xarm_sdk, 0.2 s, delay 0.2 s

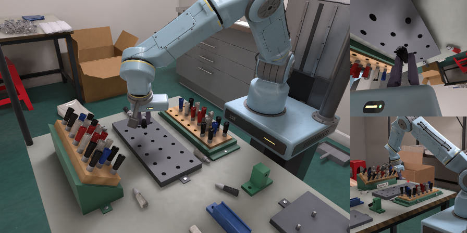R 590 -53 886, -11 -19 -98, 89 -45 -1, 13. Base. Camera 879 525 1307, -49 -69 -53, -83 56 3
arm.set_servo_cartesian([589.7, -52.8, 886.4, -179.3, 12.6, 63.1])
arm.set_gripper_position(149)
base.move(0.0, 0.0, 0.0)

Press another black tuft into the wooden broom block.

arm.set_servo_cartesian([547.1, -70.4, 930.4, -178.0, -3.9, 65.1])
arm.set_gripper_position(0)
